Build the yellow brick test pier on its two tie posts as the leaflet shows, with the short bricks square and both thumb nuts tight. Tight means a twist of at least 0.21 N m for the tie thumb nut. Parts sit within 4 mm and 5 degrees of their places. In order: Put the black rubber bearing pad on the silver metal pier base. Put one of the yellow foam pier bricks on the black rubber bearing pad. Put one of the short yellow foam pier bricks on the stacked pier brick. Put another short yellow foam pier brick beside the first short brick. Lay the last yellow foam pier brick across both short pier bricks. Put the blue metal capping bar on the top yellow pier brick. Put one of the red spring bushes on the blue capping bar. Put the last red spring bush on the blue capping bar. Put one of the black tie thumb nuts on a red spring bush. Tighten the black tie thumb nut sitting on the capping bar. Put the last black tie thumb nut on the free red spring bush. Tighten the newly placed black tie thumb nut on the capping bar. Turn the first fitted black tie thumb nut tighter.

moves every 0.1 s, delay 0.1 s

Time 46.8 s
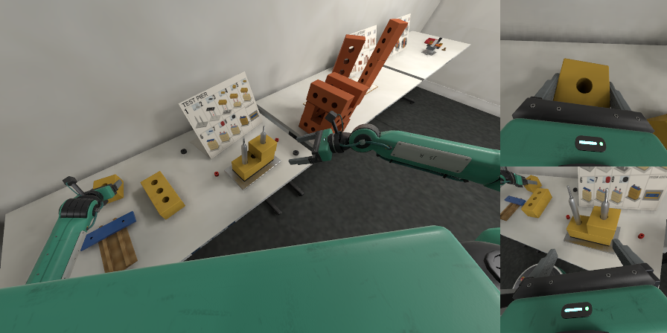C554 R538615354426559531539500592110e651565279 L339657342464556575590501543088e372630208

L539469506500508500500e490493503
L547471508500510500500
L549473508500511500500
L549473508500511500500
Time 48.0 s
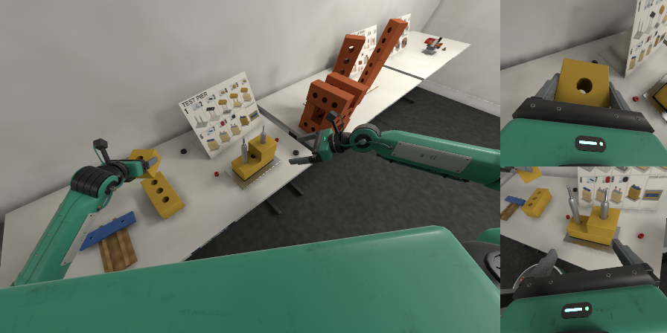C554 R538615354426559531539500592110e650564279 L396622351499556583600501500087e365626225

L552479503500515500500
L554480503500516500500
L553481503500516499500
L553481504500515499500
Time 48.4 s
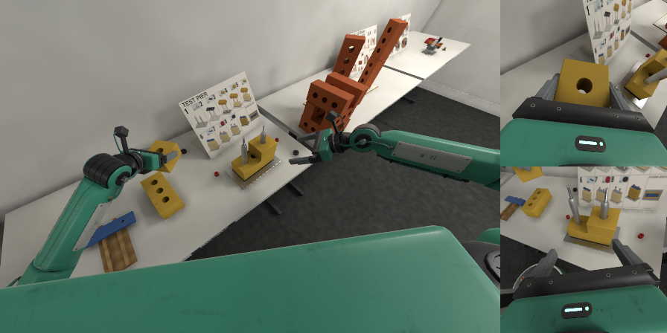C554 R538615354426559531539500592110e650564279 L419614353517556581598501478087e367627239

L553481504500515500500
L553481506500514500500
L552481507500514499500
L551480509500513499500
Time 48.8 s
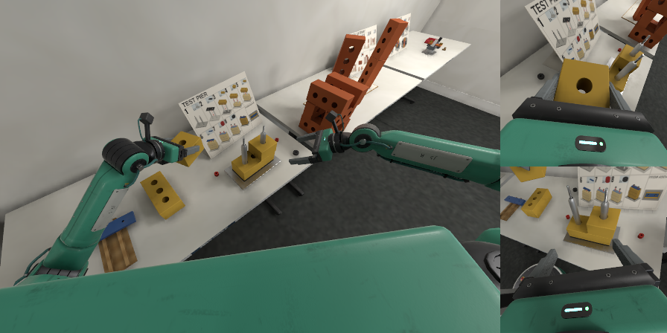C554 R538615353426559531539500592110e650564279 L442606355534557575591501458087e374627256

L551480510500512500500
L550482511500511500500
L550484512501511499500
L550489514501511499500
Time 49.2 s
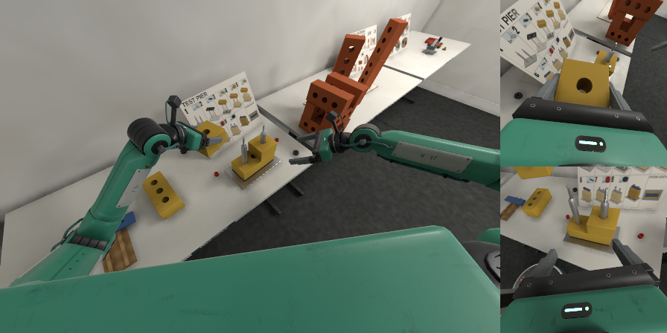C554 R538615353426559531539500592110e650564279 L465598360547557567582501442087e385625274

L550494515500511500500
L546501515500510500500
L538507514500508499500
L525509510500506499500
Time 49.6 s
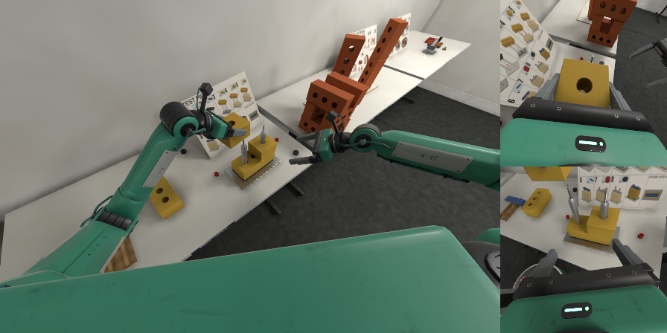C554 R538615353426559531539500592110e650564279 L486596367557557559571501430087e397622288

L513508505
L504505502501501500500
hold
L499499499
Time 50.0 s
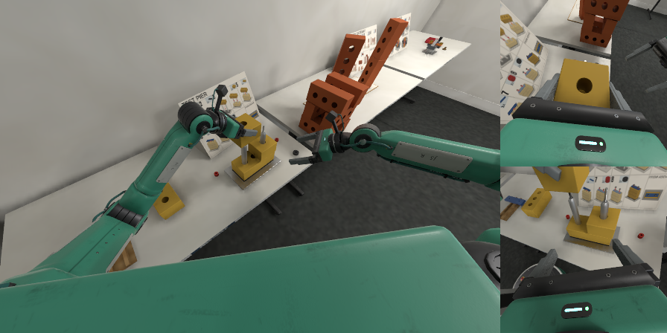C554 R538615353426559531539500592110e650564279 L494599370561556556567501426087e402622290

hold
L499501498
L498510497500501499500
L498519496501502499500
L498525496
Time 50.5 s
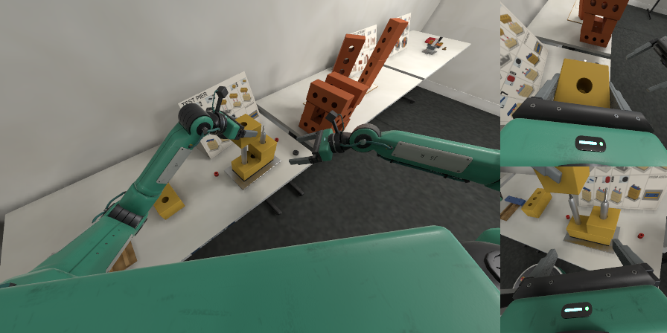C554 R538615353426559531539500592110e650564279 L494601370561556556567501426087e402623289

L499526497
L499523499
L499518499
L499516499
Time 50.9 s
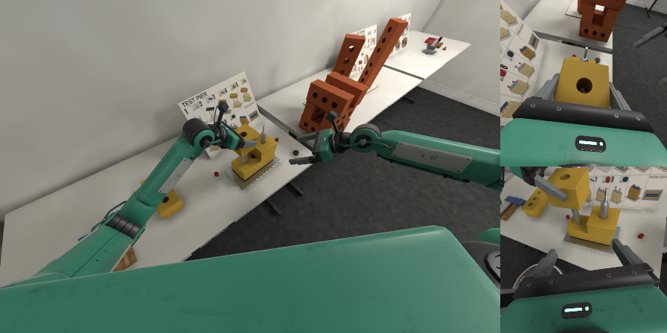C554 R538615353426559531539500592110e650564279 L494612369562555555566501425087e400628283

L499517499
L499522499
L499526498500500499495
L499528499
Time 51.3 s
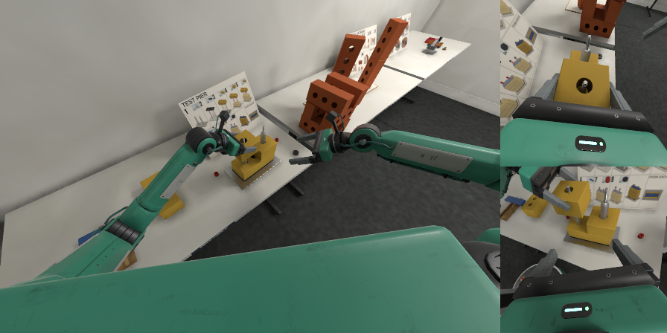C554 R538615353426559531539500592110e650564279 L494621369562555555566501425088e400630279

L499528499500500500500
L499527498
L499527499
L500521499
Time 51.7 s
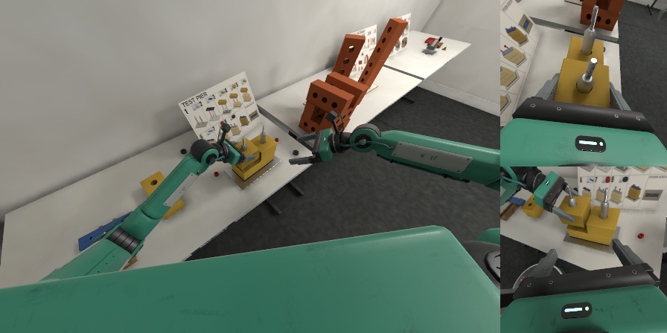C554 R538615353426559531539500592110e650564279 L493633369562555555566501425087e400634274

L500514498
L499506498
hold
L499502499
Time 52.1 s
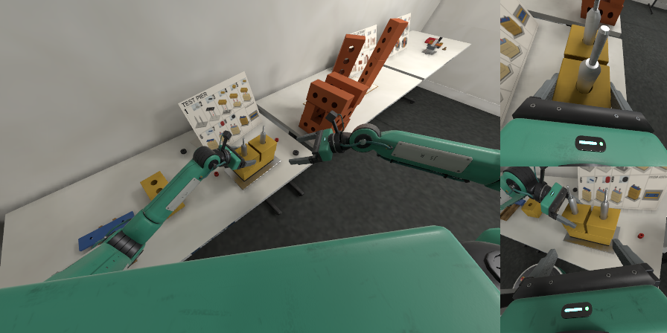C554 R538615353426559531539500592110e650564279 L494640369563555555566501425090e400635272

hold
L499500499500500500519
hold
hold
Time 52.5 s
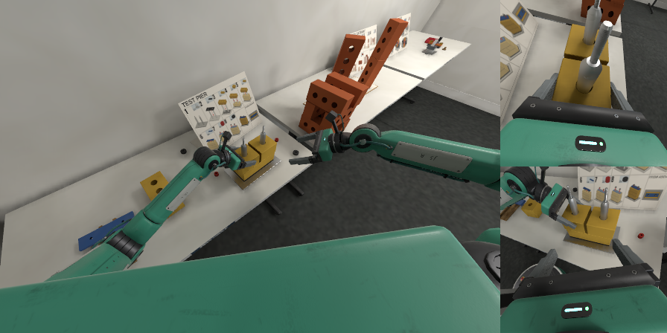C554 R538615353426559531539500592110e650564279 L494640369562556555566500425103e400636272

hold
L498496498
L493485493
R497500499 L485473487501500500496
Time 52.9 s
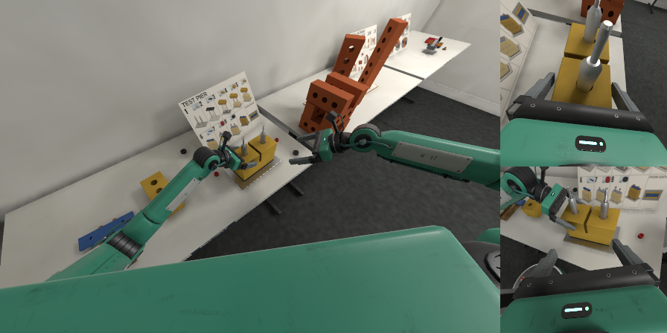C554 R538615353426559531539500592110e650564279 L493640369562555555566500425110e400635272

R485503499500505499500 L478468480500502500500
R470507499499510498500 L472471476499504500494e472490492
R458507497499512498500 L464478473499505501500
R452507496499512498500e473524540 L457486470500506501496
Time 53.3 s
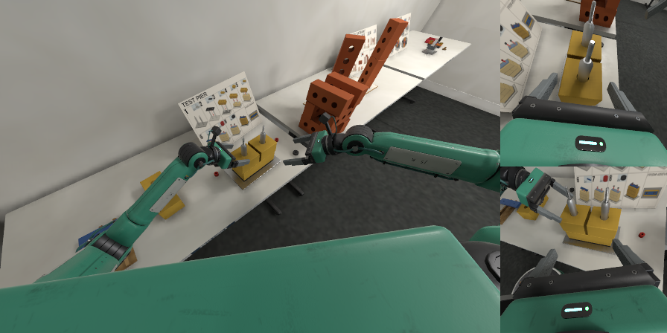C554 R532617354429561536545501589110e647567284 L485628362564556553564501423100e390632269

R449505493499510498500 L453492469500506500500
R449503491500508498500 L451497471499504500497
R449502489500506499500 L450500472499503501500
R448501488499505499500e454530538 L450501472
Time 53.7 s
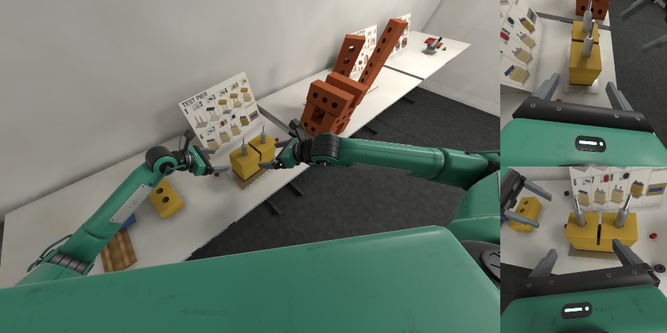C554 R512620351437563545558500582110e635579300 L466625350567557549558501419093e372625257

R449499487499504499500e452525536 L451504473500502500500
R449497485500503499500e448522534 L449506473499502500495
R451496484500502499500 L451508474
R451494483499501499500 L452509475500500500497
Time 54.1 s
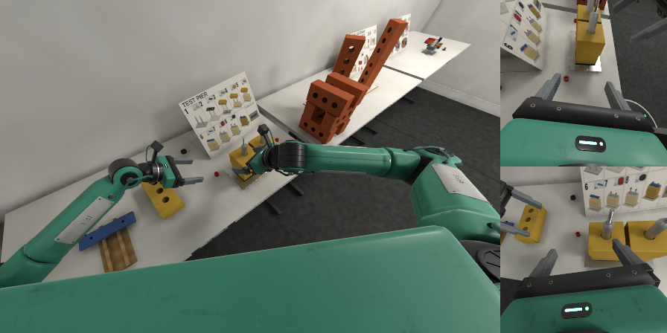C554 R489620346441565548563500578110e614591316 L444626338567558546556501417088e355613238

R452493482499501499500e442513524 L452511475500499501500
R452492483500501499500e442508522 L452512475
R450494482500501499500e439508518 L452514474e483457464
R451498483e440509512 L453514475500499500496e487459468
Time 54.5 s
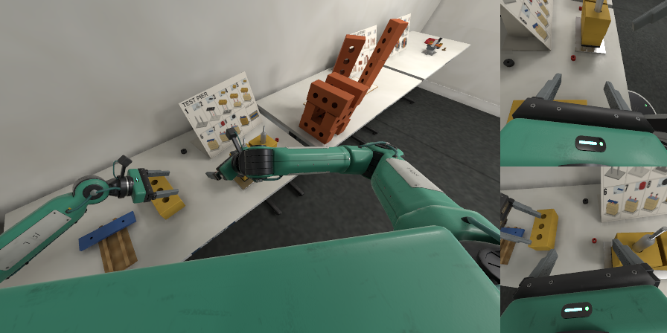C554 R468618339442566548564500577110e590597327 L423631327567558547557501418085e344595219

R456502485499502500500e446509506 L457514477e490459476
R461505488499502500500 L462513479e495471481
R463509489499502500500 L464513479499500501500e504495475
R459516489500502499500 L460515477e511513467
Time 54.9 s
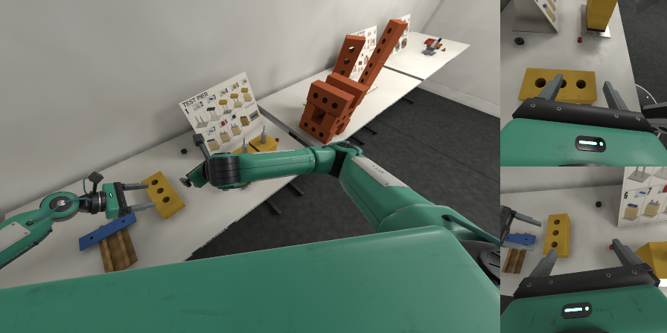C554 R448618333444567549566500575110e567600330 L404637318566558547557501418081e340578208

R457522489500503499500 L455517474500500501495e515519464
R458527491500503500500 L454519474e515518470
R461531493499503500500e460508489 L454519474499500500500e513515476
R464534495499504500500e461492497 L455519475e511513482
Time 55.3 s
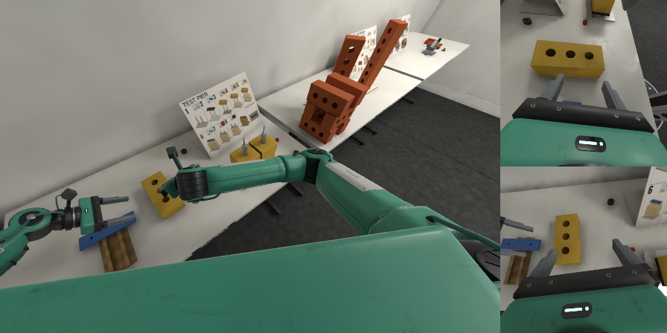C554 R430628329447568551569500573110e547606327 L385645308565559547558502418076e345584193

R465535496499504499500e459480502 L456520475499500501497
R468532497500503499500e461480500 L459519476
R473528497500503500500e467492493 L464516479
R481521497e477502490 L474511484
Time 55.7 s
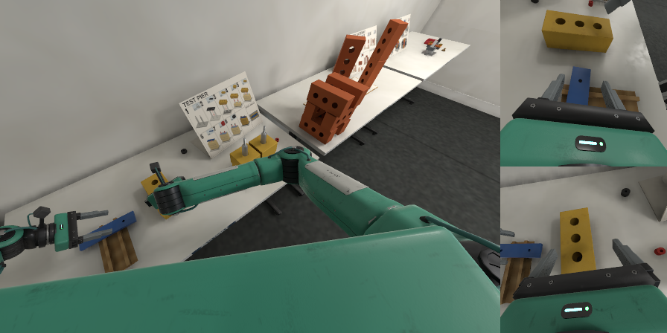C554 R414642327451569553573499569110e530600326 L366653298565560547558501418073e350588187

R489512498499501500500 L485506490
R496504499 L494503495
R500500499
hold
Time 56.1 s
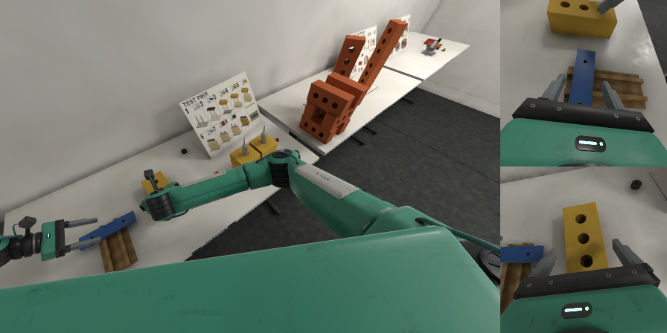C554 R408649327452570554574500567110e524601323 L358657294565560547558501418073e351590186

hold
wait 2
L502498500
L503498500
hold
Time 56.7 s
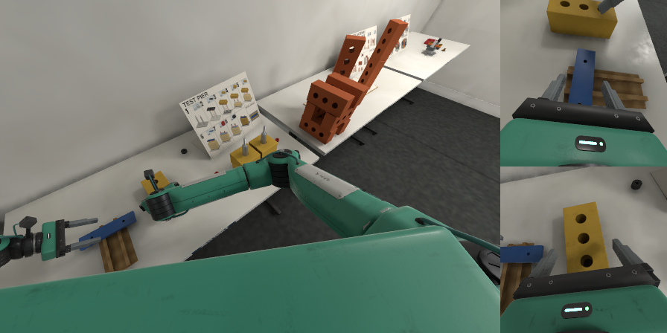C554 R408649327452570553574500567110e524601323 L358657294565560547558501418073e351590186

hold
R499511502
R497523504e494504495
R496527504e492500496
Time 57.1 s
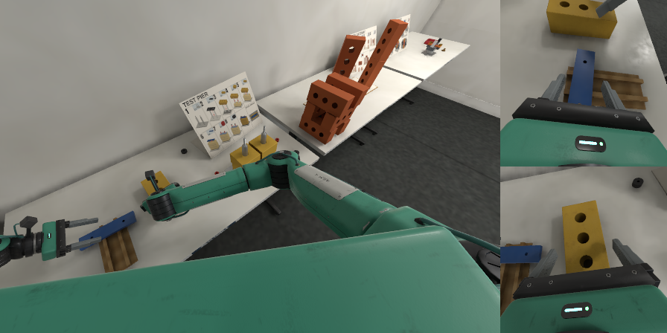C554 R408652328452570553574500567110e524602322 L358657294565560547558501418073e351590186

R497523504501500501500e491498497
R498519503e491499497
R498513502e493499498
R500506501e494500498
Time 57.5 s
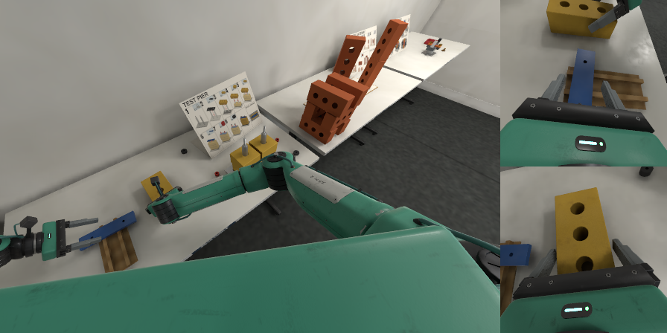C554 R406662329452569554574499567110e521602321 L358657294565560547558501418073e351590186

R501501500e498499499
hold
R501499500500500500475
hold
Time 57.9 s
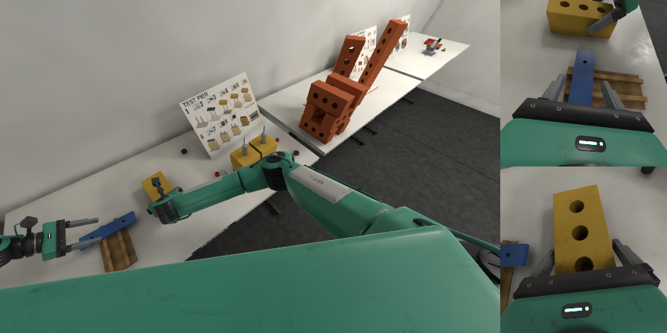C554 R406664330452569554574500567109e520602321 L358657294565560547558501418073e351590186

hold
hold
R501496499
R502482499500501500500
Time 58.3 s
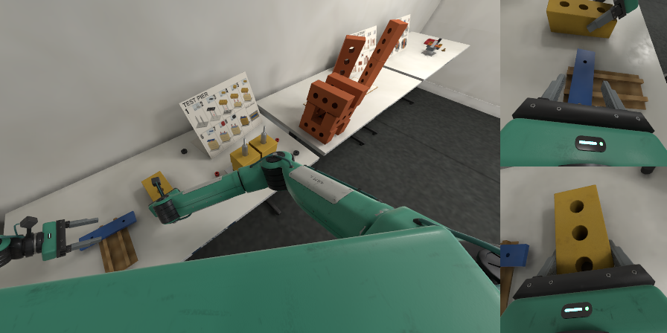C554 R406663330452569554574500567087e520602321 L358657294565560547558501418073e351590186

R504465500500503500500
R512456504500509500500
R521455508500515500500e500475513
R525455509500518500500e498468514
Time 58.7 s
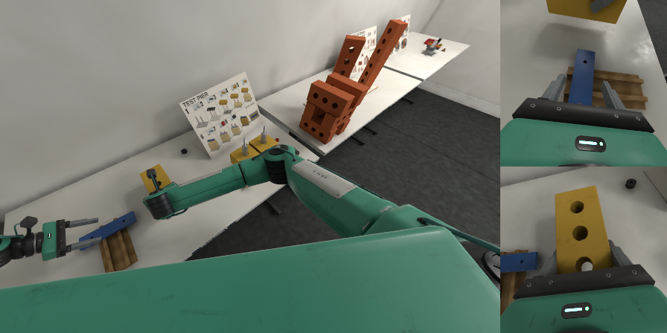C554 R409649331457569558580500560086e521597324 L358657294565560547558501418073e351590186

R526455509500519500500e495464513
R527456510500520500500e496463512
R528458512500520500500e499469510
R530460514500520500500e499466509
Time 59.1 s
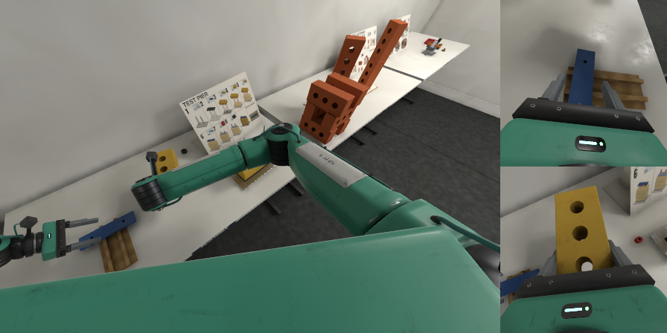C554 R420630336474569567594500535086e521582330 L358657294565560547558501418073e351590186

R532463517500520500500e502459510
R534466521500519500500e504451510
R537469524500519499500e509457509
R539472527500520499500e514462508
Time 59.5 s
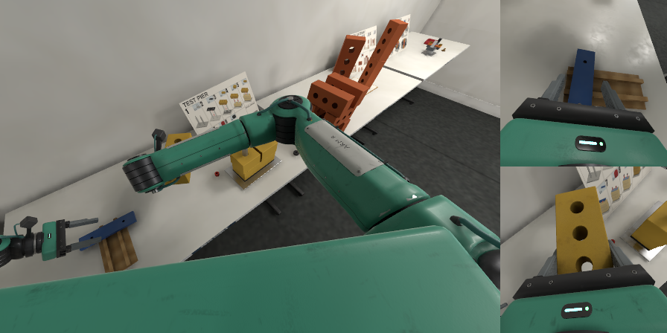C554 R434615344494569572600500508086e523565335 L358657294565560547558501418073e351590186

R542475530500520500500e516464506
R544477529500520500500e520464506
R547476526500520500500e521460504
R549477520500519500500e520456501
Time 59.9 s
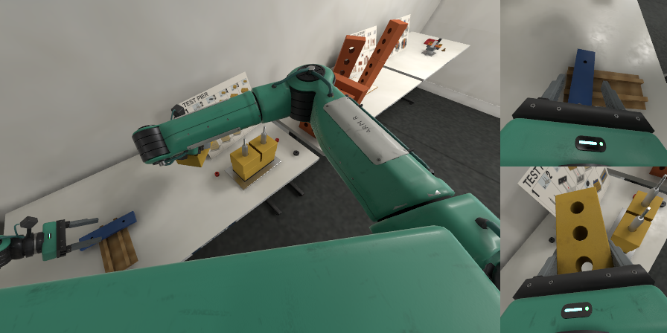C554 R451605356515570570598500479086e531549338 L358657294565560547558501418073e351589186

R551477515501519500500e519450497
R553481512500520499500e517449493
R553485511500520499500e520462494
R552492513500519500500e524482499
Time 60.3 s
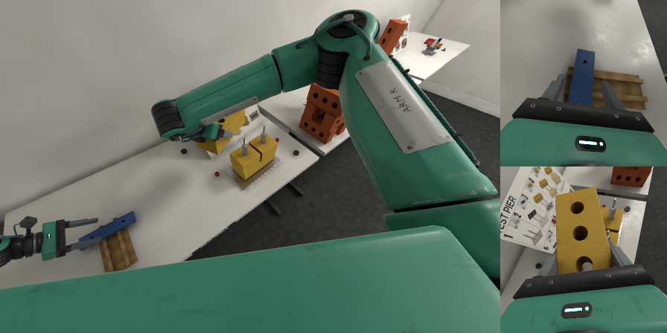C554 R473597363535569563588500452086e540529337 L358657294565560547558501418073e351590186

R550501517500519500500e521486499
R545507519500518500500e516491499
R538508517500516500500e513500501
R526509512500511500500e510508503
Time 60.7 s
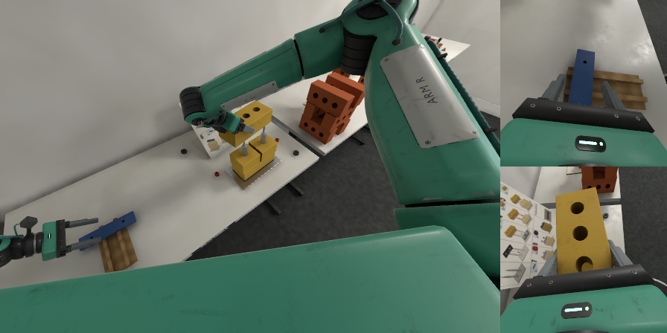C554 R492598370550569552572500431086e549521336 L358657294565560547558501418073e350589186

R516508507500506500500
R507505502
R503501500500501500500
hold
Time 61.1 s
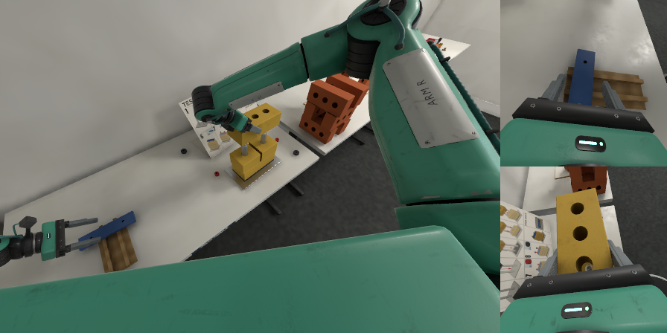C554 R498601373554569548566500425086e553524337 L358656294565560547558501418073e350589185

hold
R501509499502500498500
R502519499503500497500
R502526499502500497500
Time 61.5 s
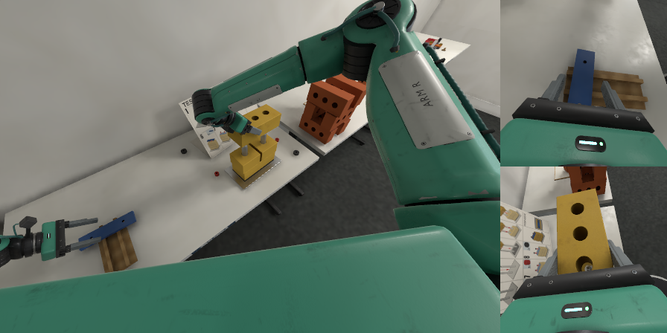C554 R498604373556568548566500425086e552525337 L358656294565560547558501418073e350589186

R501526499
R501525499
R501519499501500500500
R501516498
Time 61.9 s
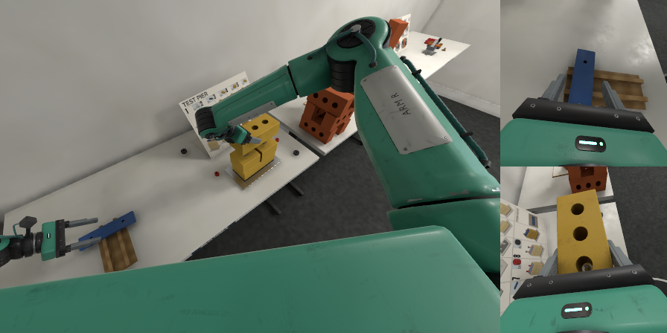C554 R499615373557566549565500424086e549532339 L358656294565560547558501418073e351589185

R501515499
R501520499
R502524499
R502522499
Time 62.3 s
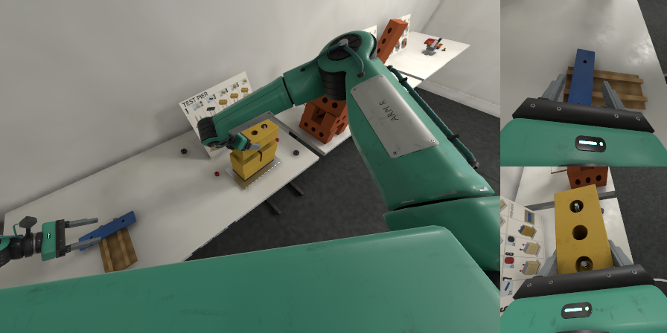C554 R498622373557565550566500425086e547537340 L358656294565560547558501418073e351589186

R502515499
R501507499
hold
hold
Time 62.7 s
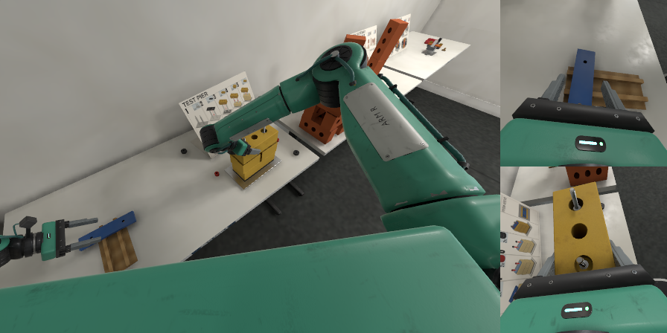C554 R499628373557565550566500425088e546542340 L358656294565560547558501418073e351589185

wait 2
R501498499500500500504
hold
R502498500500500500504
hold
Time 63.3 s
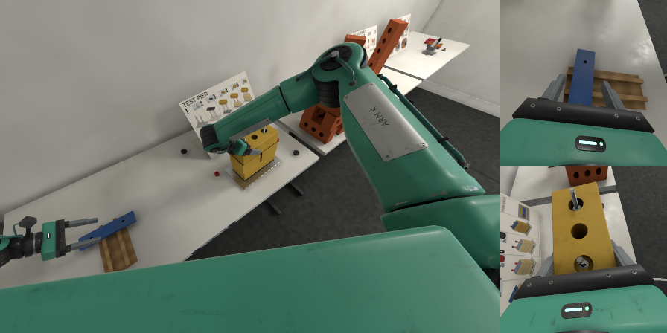C554 R499628373557566549565500424091e546542340 L358656294565560547558501418073e351589185

hold
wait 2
R501502499
R501505499
R501504499
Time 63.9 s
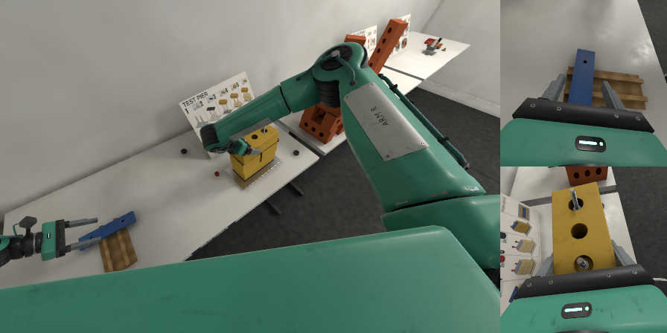C554 R499628373557566549565500424092e546542340 L358656294565560547558501418073e351589185

R502502499
hold
R501500499
hold
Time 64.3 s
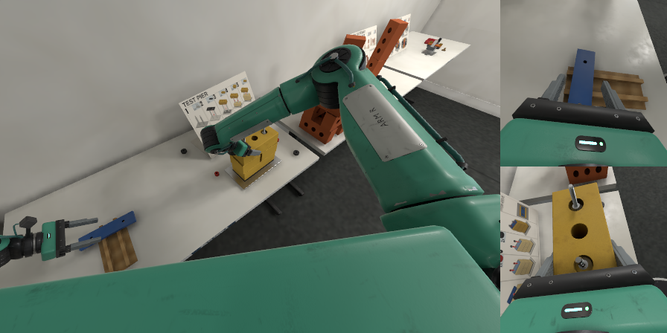C554 R499630373557566549565500424092e546543340 L358656294565560547558501418073e351589185

hold
hold
R501500499500500500518
hold
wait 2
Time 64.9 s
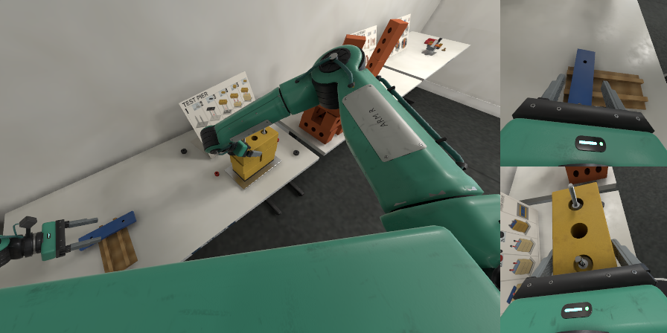C554 R499630373557566549565500424110e546543340 L358656294565560547558501418073e351589186

hold
hold
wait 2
Re503506501
Re510518503
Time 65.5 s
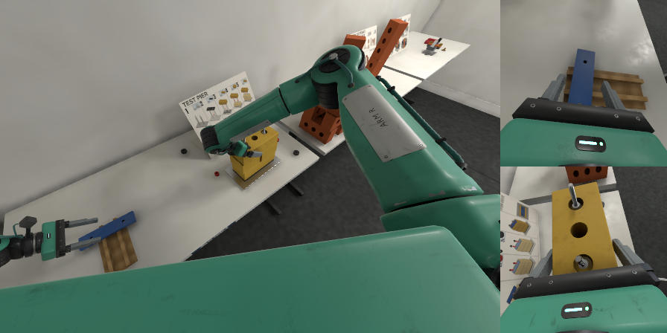C554 R499630373557566549565500424110e546543340 L358656294565560547558501418073e351589186

R502499500e511521503
hold
hold
hold
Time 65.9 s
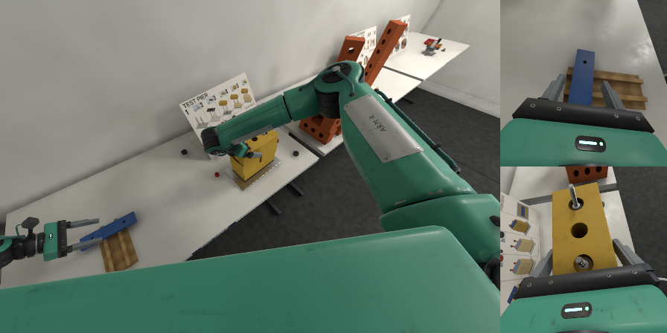C554 R499631373557566549565500424110e549550341 L358658294565560547558501418073e351590186

R494486493
R489473488
R490463488500497500500
R496459494501494500493
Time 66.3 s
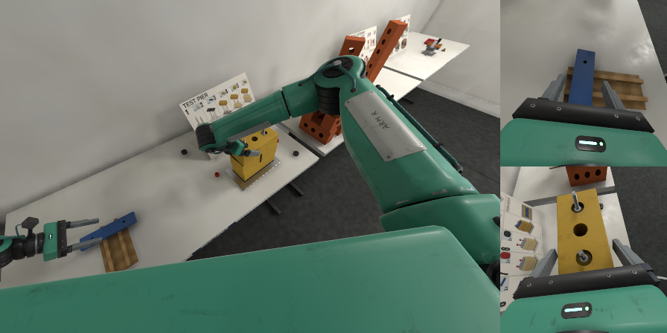C554 R496624370557566549566500425110e548547341 L358658293565560547558501418073e351590186

R510458505501489499500
R524460515501485499494
R530460520501482499500
R531464520501482499495e547467490
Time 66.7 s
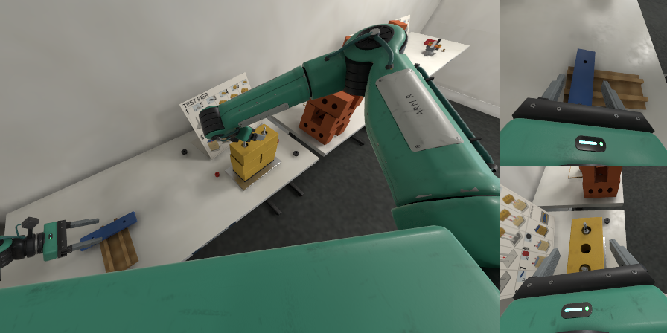C554 R501606374547565560579500438099e558534340 L358658294565560547558501418073e351590186

R531472521501482499500
R533480521502481499495
R535491521502481500500
R537500521501481500496
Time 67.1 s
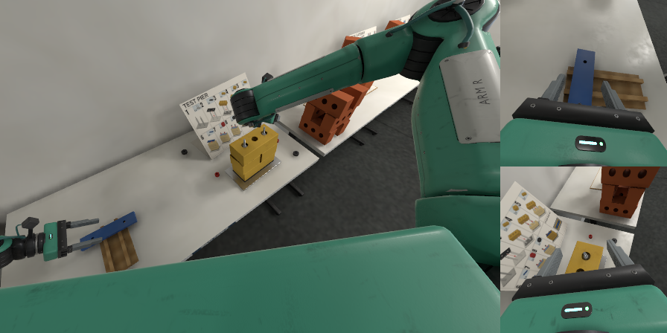C554 R514596383529563572593500462089e580523335 L358658294565560547558501418073e351590186

R539510521501482500500e553506482
R539517522502482500495e552510480
R538522522502481500500e550519479
R537525523501481500495e551532478
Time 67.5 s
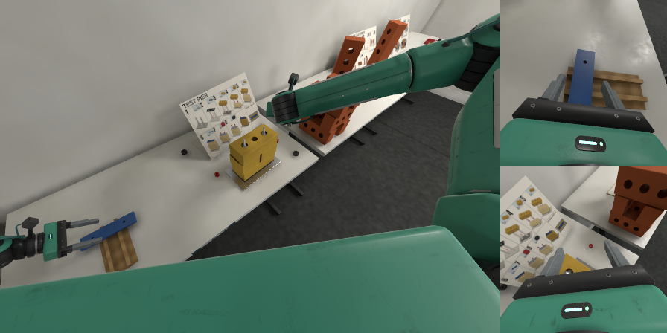C554 R530601393509561579599500489080e603525327 L358658294565560547558501418073e350590186

R535527525501482500500e548541478
R533528527502482501495e539542479
R530529530502481501500e530538481
R527530531502481501494e520535486
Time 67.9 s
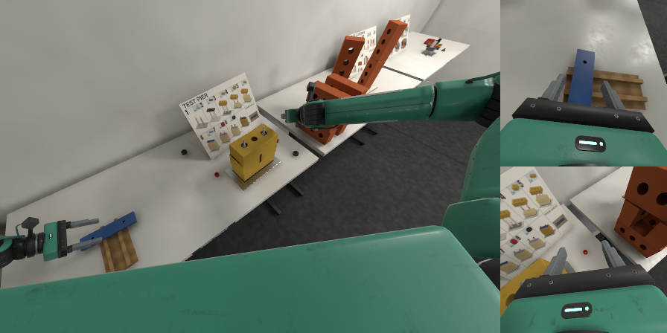C554 R544613404487560579599500517070e622540318 L357658294565560547558501418073e350590186

R522533532502482501500e511535493
R515538530502484501493e501535501 Le499498502
R504543524502486502500e493539505
R493547517502489502495e487546508
